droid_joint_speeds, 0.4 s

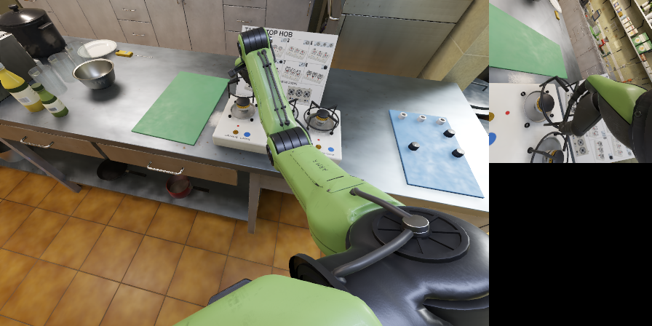R joints 52 15 68 -81 -17, 710 -345 226, 1 -35 -94, 100 3 0, 28, tips 18 17 124, 18 74 126, 6 45 62, -10 43 56. Torso joints 807. Base. Head -26 54. Camera 116 -32 672, 52 -25 -81, -44 -90 0

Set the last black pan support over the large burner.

[-0.24, -0.03, -0.12, 0.41, -0.07, 0.87, 0.000, 0.000, 0.000, 0.000, 0.000, 0.000, 0.000, 0.000, 0.000, 0.000, 0.000, 0.000, 0.000, 0.000, 0.000, 0.000, 0.00, 0.00]
